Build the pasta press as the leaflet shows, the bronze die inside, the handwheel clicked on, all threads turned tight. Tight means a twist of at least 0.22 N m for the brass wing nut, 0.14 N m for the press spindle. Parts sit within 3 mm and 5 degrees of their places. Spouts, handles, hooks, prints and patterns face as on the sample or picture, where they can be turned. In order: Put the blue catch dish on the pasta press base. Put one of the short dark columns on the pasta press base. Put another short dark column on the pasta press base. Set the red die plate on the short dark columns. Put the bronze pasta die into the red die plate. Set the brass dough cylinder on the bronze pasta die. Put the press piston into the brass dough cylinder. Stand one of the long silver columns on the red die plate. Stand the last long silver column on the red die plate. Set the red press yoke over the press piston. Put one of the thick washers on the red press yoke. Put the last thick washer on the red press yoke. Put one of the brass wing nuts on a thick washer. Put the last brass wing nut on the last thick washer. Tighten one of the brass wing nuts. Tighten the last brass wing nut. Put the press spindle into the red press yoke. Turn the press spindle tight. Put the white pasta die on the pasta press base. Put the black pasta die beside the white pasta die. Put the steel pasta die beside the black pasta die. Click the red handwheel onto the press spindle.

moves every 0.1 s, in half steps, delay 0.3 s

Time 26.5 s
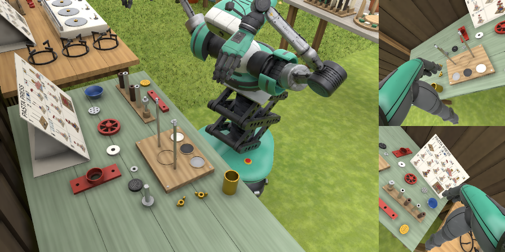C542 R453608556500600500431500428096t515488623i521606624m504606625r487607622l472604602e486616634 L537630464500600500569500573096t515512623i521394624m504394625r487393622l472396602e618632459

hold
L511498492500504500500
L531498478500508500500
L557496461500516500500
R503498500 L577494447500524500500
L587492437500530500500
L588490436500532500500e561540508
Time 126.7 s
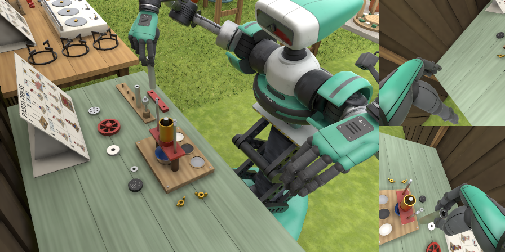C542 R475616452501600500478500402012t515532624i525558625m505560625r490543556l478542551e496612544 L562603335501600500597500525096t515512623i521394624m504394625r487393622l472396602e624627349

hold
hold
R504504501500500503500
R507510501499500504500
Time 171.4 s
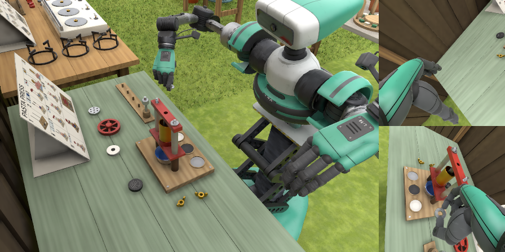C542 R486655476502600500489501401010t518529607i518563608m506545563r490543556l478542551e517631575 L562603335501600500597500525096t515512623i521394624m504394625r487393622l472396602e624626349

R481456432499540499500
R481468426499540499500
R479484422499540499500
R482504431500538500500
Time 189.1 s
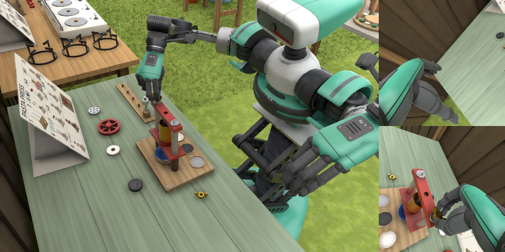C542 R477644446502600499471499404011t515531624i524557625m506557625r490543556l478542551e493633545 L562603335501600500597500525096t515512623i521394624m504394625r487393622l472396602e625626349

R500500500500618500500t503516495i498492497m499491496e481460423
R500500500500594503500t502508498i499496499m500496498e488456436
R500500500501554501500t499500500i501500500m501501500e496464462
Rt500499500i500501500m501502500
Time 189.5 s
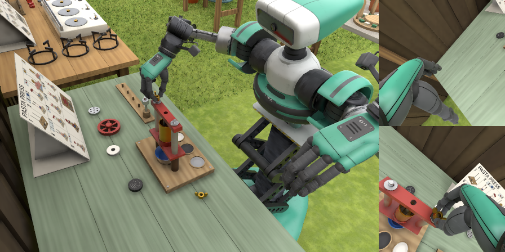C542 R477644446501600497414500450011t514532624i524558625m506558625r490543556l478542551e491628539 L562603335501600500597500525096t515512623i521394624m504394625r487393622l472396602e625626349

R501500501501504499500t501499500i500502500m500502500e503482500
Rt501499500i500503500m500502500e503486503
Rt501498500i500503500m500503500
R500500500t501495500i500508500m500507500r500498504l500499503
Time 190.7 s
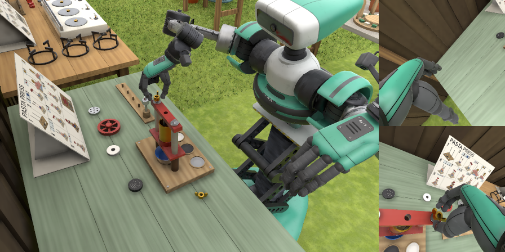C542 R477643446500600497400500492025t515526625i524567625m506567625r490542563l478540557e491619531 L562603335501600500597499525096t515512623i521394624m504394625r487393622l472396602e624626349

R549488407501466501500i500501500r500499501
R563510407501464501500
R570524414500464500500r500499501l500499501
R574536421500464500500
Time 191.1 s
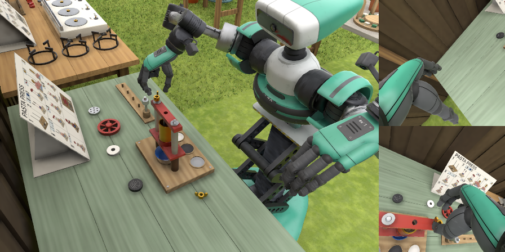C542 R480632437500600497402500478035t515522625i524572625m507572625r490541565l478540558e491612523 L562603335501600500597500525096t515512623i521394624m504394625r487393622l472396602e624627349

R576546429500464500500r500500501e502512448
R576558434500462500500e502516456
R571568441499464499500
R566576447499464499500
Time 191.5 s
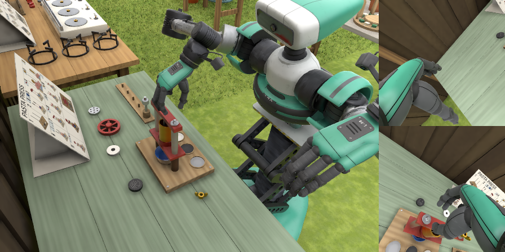C542 R494636419500600499411500455036t515522625i524572625m507572625r490540566l478539560e491612509 L562603335501600500597500525096t515512623i521394624m504394625r487393622l472396602e624626349

R558588454500464500500
R547596459500462500500
R536602465500464500500e496550484
R524608471500464500500e496552493
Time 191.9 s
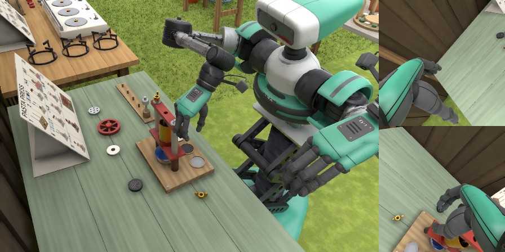C542 R508649406501600499425500433036t515522625i524572625m507572625r490540566l478539560e492616500 L562603335500600500597500525096t515512623i521394624m504394625r487393622l472396602e625626349

R516610476499464501500e496554499
R506610480499464501500e496556504
R499604484500466500500e497552506
R493588490499472499500e500542508
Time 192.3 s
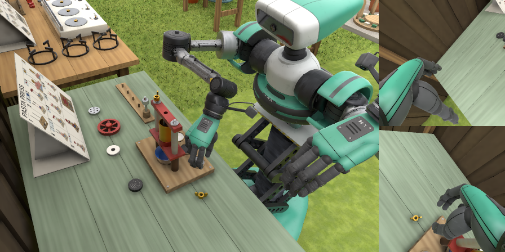C542 R516670398500600500445500417036t515522625i524572625m507572625r490540566l478539560e491626496 L562603335501600500597500525096t515512623i521394624m504394625r487393622l472396602e624626349

R493566493499480499500
R494536497499490501500
R499514501
hold
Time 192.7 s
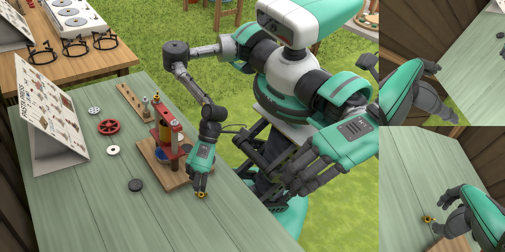C542 R517690395500600500466501406036t515522625i524572625m507572625r490540566l478539560e491636496 L562603335501600500597500525096t515512623i521394624m504394625r487393622l472396602e624626349

hold
hold
R500520500499496499500t500501500i500498500m500498500
R500542500500492497500t501506499m500498499r500500499l501501499
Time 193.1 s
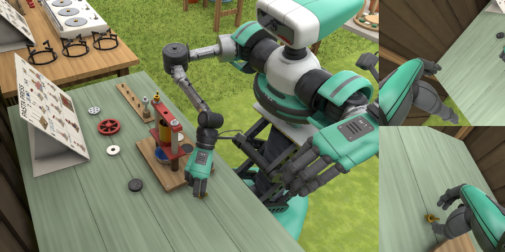C542 R516695395500600500470500404036t515522625i524572625m507572625r490540566l478539560e491639497 L562603335501600500597500525096t515512623i521394624m504394625r487393622l472396602e625626349

R500552500t500503500i500498500m500498500r500500499l501500500
R500540500t500505500i500495500m500495500r499500500
R500524500t500503500i500495500r500500501
R500508500t500504500i500495500m500495500
Rt500504500i500495500m500495500
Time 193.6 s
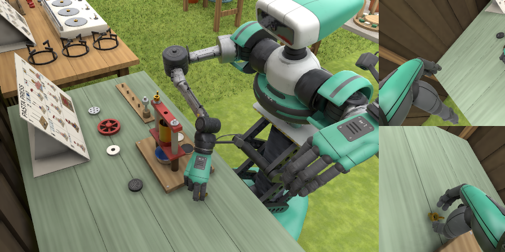C542 R516702394501600500474500404030t515525624i524571625m506570625r490540566l479539559e491642497 L562603335501600500597500525096t515512623i521394624m504394625r487393622l472396602e625626349

Rt500504500i500495500m500495500
Rt500504500i500495500m500495500
Rt500504500i500494500m500495500
Rt499500500i500494500m500499500
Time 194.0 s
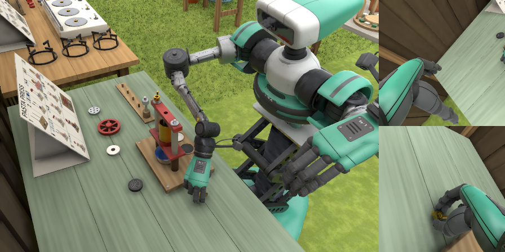C542 R516705394501600500474500404021t515529624i524565625m506565625r490540566l479539560e491644497 L562603335501600500597500525096t515512623i521394624m504394625r487393622l472396602e625626349

Rt500499500i500494500
Rt500508498i499498499m500497499r500500499
Rt502516496i498497498m499493498r500500497l500500498
Rt502513496i499498498m499495498l501500497
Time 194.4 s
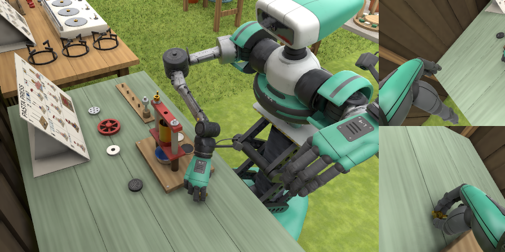C542 R516705394501600500474500404014t515531625i524559626m507561626r490540567l479539560e491644497 L562603335501600500597500525096t515512623i521394624m504394625r487393622l472396602e625626349

Rt502512496i499495498m500494497r500500497
Rt501512496i499494498r500500497l501501497
R500486500500498500500i498493497r500500497
R500464500500496500500m499493497r500500497l500500498
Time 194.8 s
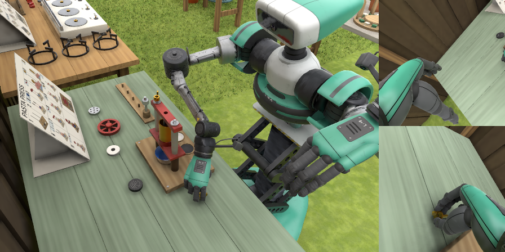C542 R516705394501600500474500404011t515533624i524559626m506560626r490540564l479539558e491644497 L562603335501600500597500525096t515512623i521394624m504394625r487393622l472396602e625626349

R499436501499490501500t501513496r500500497l500500498e493464507
R500414503500482500500i499493498l500500498e491452511
R497398503500474500500t502514496m500493497r500501497l500501498e493448513
R496390504500470500500t502515496i499492498l500501498e494452514
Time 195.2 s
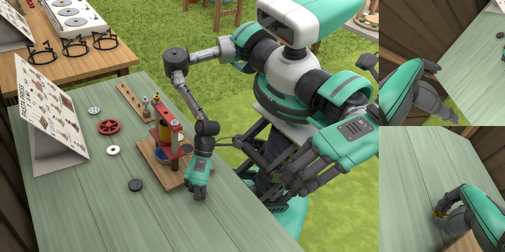C542 R516702394501600500475500403011t515533624i524559625m506560625r490540561l479539555e491643497 L562603335501600500597500525096t515512623i521394624m504394625r487393622l472396602e625626349

R493388507500470500500t502516495i498491497m500492497e497456514
R491388511501470499500r499501499l500501499e498460513
R486388514501470499500l500501499
R481392521501470499500m500492496r499501499
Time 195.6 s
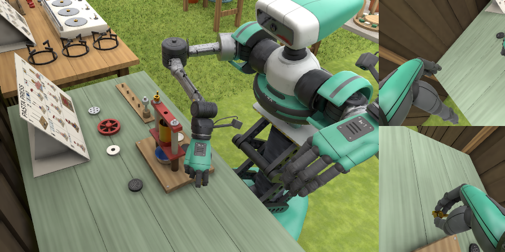C542 R515683395500600499491500400011t515534624i524559625m506560625r491541558l479540552e490633500 L562603335501600500597500525096t515512623i521394624m504394625r487393622l472396602e624626349

R473394529500470500500
R464400538500470500500
R459406546500470500500r500502499
R451414553501468499500e500480523
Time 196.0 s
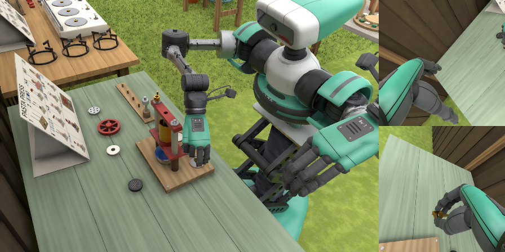C542 R513661398501600500511500401010t515534624i524558625m506559625r490542557l478541551e490626503 L562603335501600500597500525096t515512623i521394624m504394625r487393622l472396602e624626349

R443432562501470499500e498486527
R436454569500470500500e497496534
R441488563500474500500
R460518545501480499500
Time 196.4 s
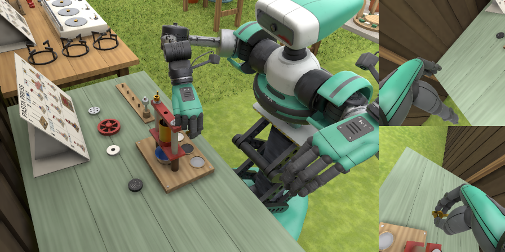C542 R505642407501600500532500405010t515534624i524558625m506559625r490543556l478541551e489622507 L562603335501600500597500525096t515512623i521394624m504394625r487393622l472396602e624626349

R480530522503486500500
R491520508
R499504501
hold
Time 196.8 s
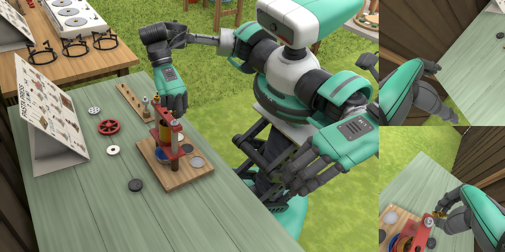C542 R494637419501600499549499413010t515534624i524558625m506559625r490543556l478541551e489624513 L562603335501600500597500525096t515512623i521394624m504394625r487393622l472396602e625626349

hold
R503504500
R504508501499500501500
R503510500
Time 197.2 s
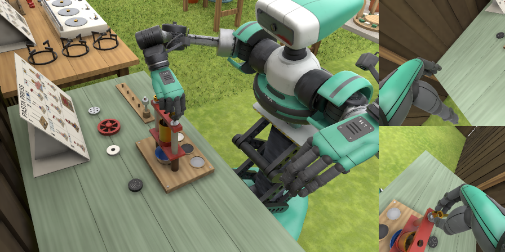C542 R493640420501600500552500414010t515534624i524558625m506559625r490543556l478541551e488625514 L562603335501600500597500525096t515512623i521394624m504394625r487393622l472396602e625626349

R501510501
R500510500
R500508500
R500508500
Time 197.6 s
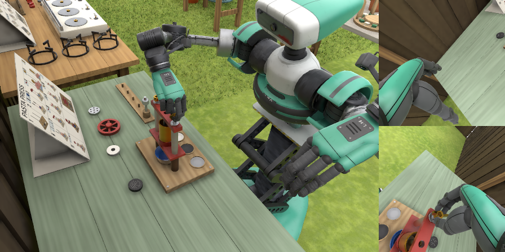C542 R494641420500600500552500414010t515534624i524558625m506559625r490543556l478541551e488626515 L562603335501600500597500525096t515512623i521394624m504394625r487393622l472396602e625626349

R501508501
hold
hold
hold
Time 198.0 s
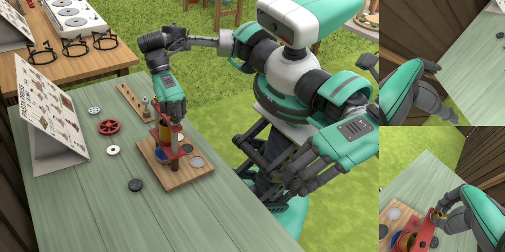C542 R494643420500600500552500414010t515534624i524558625m506559625r490543556l478541551e488627515 L562603335501600500597500525096t515512623i521394624m504394625r487393622l472396602e625626349

R501500501499500501500
R501502501496508504500
R501502501497546506500
R501502501500588503500e504476552
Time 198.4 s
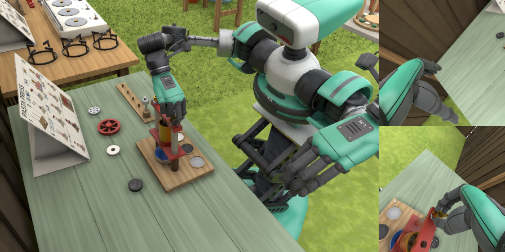C542 R494644420500600500551500414010t515533624i524558625m506559625r490543556l478541551e488627515 L562603335501600500597500525096t515512623i521394624m504394625r487393622l472396602e625626349

R501502499500612500500
R501502499500616500500
R501502499500618500500e509450494
R501502499499612501500t503512496i499494498m500493497
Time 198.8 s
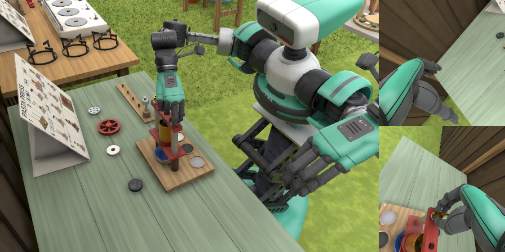C542 R494644420497600499515500401010t514534624i524558625m506560625r490543556l478541551e488625521 L562603335501600500597500525096t515512623i521394624m504394625r487393622l472396602e625626349

R500502500499576501500t501504499i500498499m500498499
R500502500500534500500t500499500i500501500m500501500
Rt501499500i500502500m500501500
R499502501501502501500t501498500i499502500m500501500
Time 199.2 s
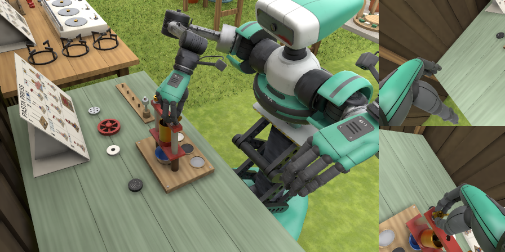C542 R494644420498600500441499419011t513533624i524558625m506560625r490543556l478541551e490616522 L562603335501600500597500525096t515512623i521394624m504394625r487393622l472396602e624626349

Rt501498500i500503500m500502500
Rt501495500i500507500m500505500r500499501l500499501
Ri500508500m500505500r500499502l501498503
R500498500t501497500i500505500m500503500r500498506l501498505
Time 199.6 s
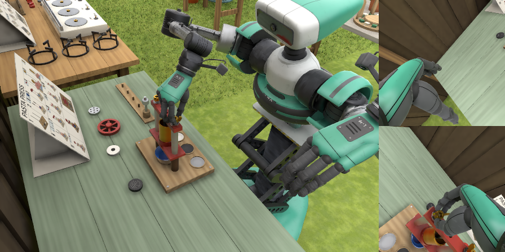C542 R494645420498600501435499424015t513531624i524560625m506562625r490543556l478541551e490615519 L562603335501600500597500525096t515512623i521394624m504394625r487393622l472396602e624626349

Ri500501500r500499504
R503486500r500498506
R501468501r500499505l500500502
R500452503499494499500
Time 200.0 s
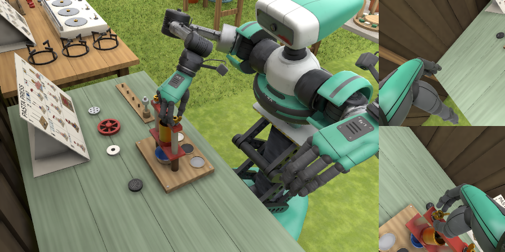C542 R494645420497600501435499424025t514527624i524568625m506567625r490542560l479539555e490615519 L562603335501600500597500525096t515512623i521394624m504394625r487393622l472396602e624626349

R499448504497484500500l500500502e503488511
R496448510493476501500r500500501e505492528
R494452514489468503500l500500502
R491456520489464503500
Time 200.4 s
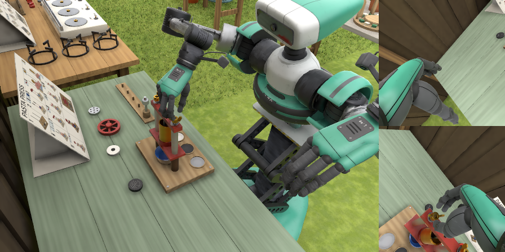C542 R494638420498600500437499422025t514527624i524567625m506567625r490540565l478539557e491613519 L562603335501600500597500525096t515512623i521394624m504394625r487393622l472396602e624626349

R488458523490462501500
R487460527490462499500
R486462528490464499500
R486466531490464499500l501500500
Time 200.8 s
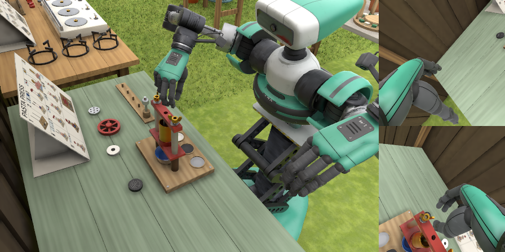C542 R493628423496600493456492410025t514527624i524567625m506567625r490540566l478539559e491613525 L562603335501600500597500525096t515512623i521394624m504394625r487393622l472396602e624627349

R484470535490464499500
R481476538489462497500
R478482541490462496500
R478492541490462496500
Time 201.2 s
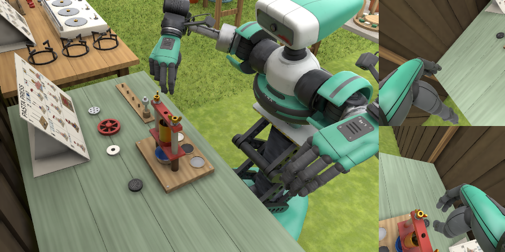C542 R490621428500599485481486403025t514527624i524567625m506567625r490540566l479539559e491617532 L562603335500600500597500525096t515512623i521394624m504394625r487393622l472396602e624626349

R480504542490462496500e504520524
R478514541492462494500e503526520
R480522539492464494500e503526517
R484532532492462494500
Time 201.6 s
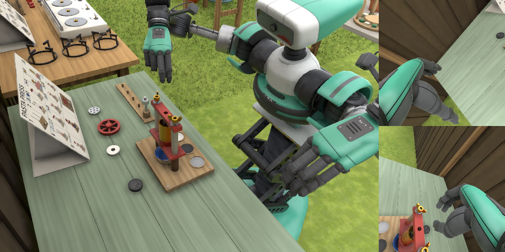C542 R486618436507598479506478403025t514527624i524567625m506567625r490540566l479539559e492622537 L562603335501600500597500525096t515512623i521394624m504394625r487393622l472396602e624626349

R486534528492462494500
R487538521493464493500
R491540514494466494500
R494532508496474496500
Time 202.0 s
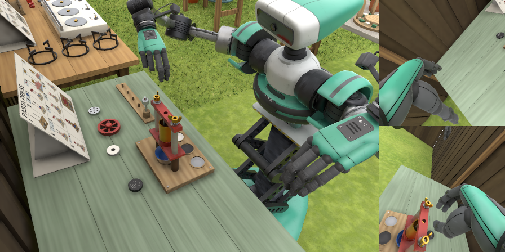C542 R483623443516596476530472409025t514527624i524567625m506567625r490540566l479539559e492627541 L562603335500600500597500525096t515512623i521394624m504394625r487393622l472396602e625626349

R497516503497486497500
hold
hold
hold
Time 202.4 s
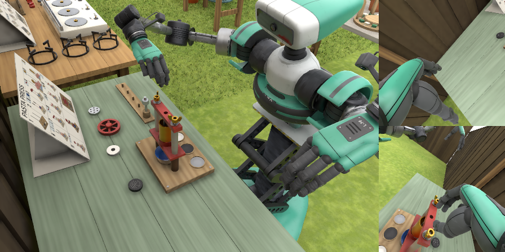C542 R481630446525594476547467418025t514527624i524567625m506567625r490540566l479539559e491633539 L562603335501600500597500525096t515512623i521394624m504394625r487393622l472396602e625626349

Rt501500500i500501500
Rt515505500i501511501m500505502r500500501
Rt540524492i502536498m500524505r500500517l500498505
Rt550543477i503560485m500556498r496527548l497507529
Rt536557461i501559475m498568484r492578546l487540544
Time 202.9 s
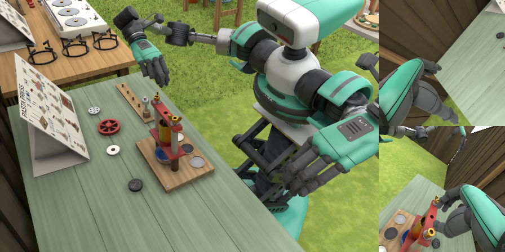C542 R481630446525594476547466419025t515527624i524567625m506567625r490540566l479539559e491633538 L562603335501600500597500525096t515512623i521394624m504394625r487393622l472396602e625626349

Rt503558455i500538477m498558474r493598516l479577525
Ri500518484l481572500
Rt491517486i500504496m499508494r500533482l494541487
Rt496501501i497494507m499493506r500510492l500514489
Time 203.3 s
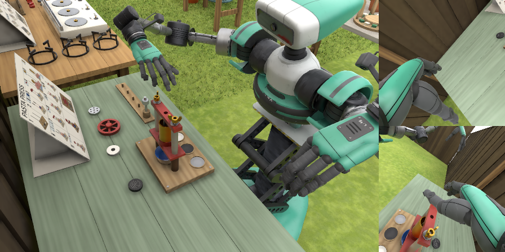C542 R481630446525594476547466419040t570575596i527631609m505630620r484587621l470558600e491633538 L562603335501600500597500525096t515512623i521394624m504394625r487393622l472396602e625626349

Rt498485511i491462525m499453521r501480512l502498501
Rt488470514i491429527m500411502r504432515l507462513
Rt476458508i495421515m502409464r507405482l515427496
Rt469457495i498447502m503443452r506427454l515430468
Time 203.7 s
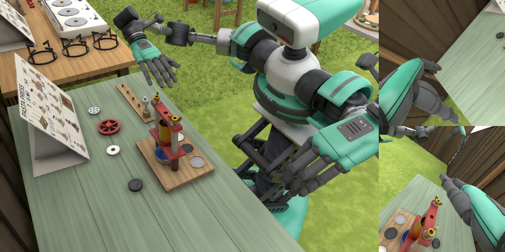C542 R481630446525594476547466419024t559601577i525637605m504643612r483641602l459618590e491633538 L562603335501600500597500525096t515512623i521394624m504394625r487393622l472396602e625626349

Rt477469494r504467454l506460457
Rt488485495l504490472
Rt495495498m500499494r500499493l504500493
R501500501t497497498i501495499m500500495r500500495l501501497
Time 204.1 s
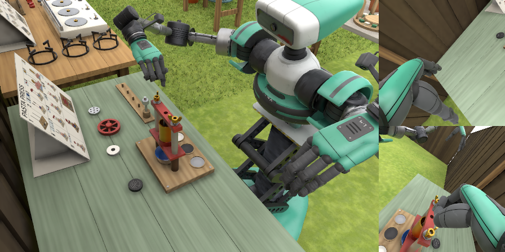C542 R481630446525594476547466419000t531556585i517555627m506544583r490542582l472540578e491633538 L562603335501600500597500525096t515512623i521394624m504394625r487393622l472396602e625626349

R501510501
R501522501501500501500t498498499
R501530501
R500530500
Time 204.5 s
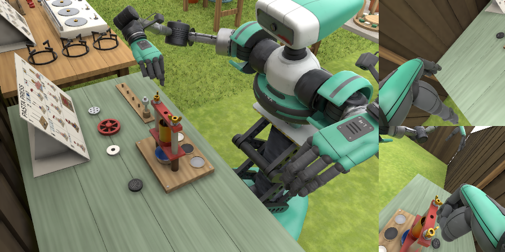C542 R481630446525594476547466419000t522545581i517551625m506543575r490540568l477539561e491633538 L562603335501600500597500525096t515512623i521394624m504394625r487393622l472396602e625626349

R500520500
hold
hold
hold
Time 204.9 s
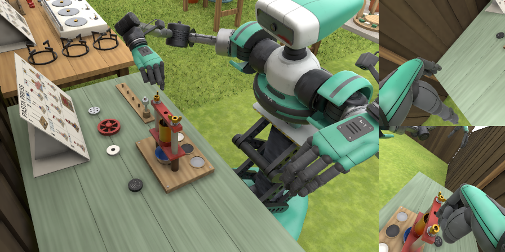C542 R481636446525594477547467418000t521544580i518547624m506543574r490540566l477539559e492635540 L562603335501600500597500525096t515512623i521394624m504394625r487393622l472396602e625626349

R500516500
R499532501
R499540501
R499534499
R497520486e497500494
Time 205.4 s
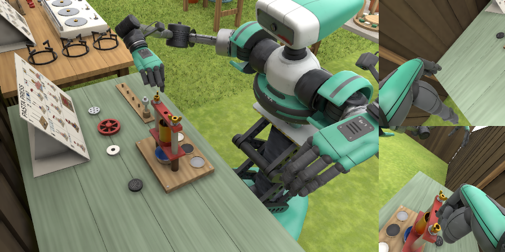C542 R481638446525594477547467418000t521544580i518547624m506543574r490540566l477539559e492636540 L562603335501600500597500525096t515512623i521394624m504394625r487393622l472396602e625626349

R490508476
R480498474
R472498483
R467500498
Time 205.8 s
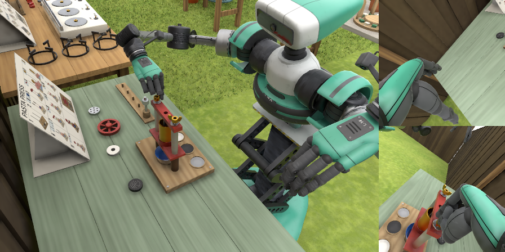C542 R481644445525594477547467418000t521544580i518547624m506543574r490540566l477539559e492638541 L562603335501600500597500525096t515512623i521394624m504394625r487393622l472396602e624626349

R467500512
R472500525
R481500532
R497500537
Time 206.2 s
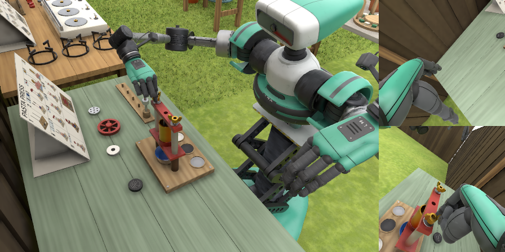C542 R475644442525594477548467418000t521544580i517548625m506543574r490540566l477539559e491638536 L562603335500600500597500525096t515512623i521394624m504394625r487393622l472396602e624627349

R511500534i500498499
R524500527
R535498519
R538498505
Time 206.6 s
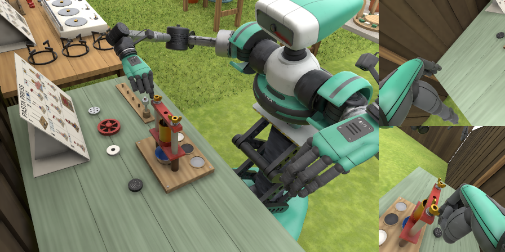C542 R472644448524594476547467418000t521544580i517550625m506543574r490540566l477539559e491638539 L562603335501600500597500525096t515512623i521394624m504394625r487393622l472396602e624627349

R537498489i500502501
R528500475i499505502e497494494
R516500468i499502501
R502500465i499504501
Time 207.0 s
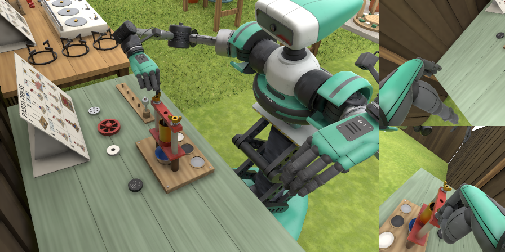C542 R479644451524594477547467418000t521543580i518544623m506543574r490540566l477539559e493638544 L562603335501600500597500525096t515512623i521394624m504394625r487393622l472396602e624627349

R489500466i499505502
R476500473i498508503
R468500484
R465500498
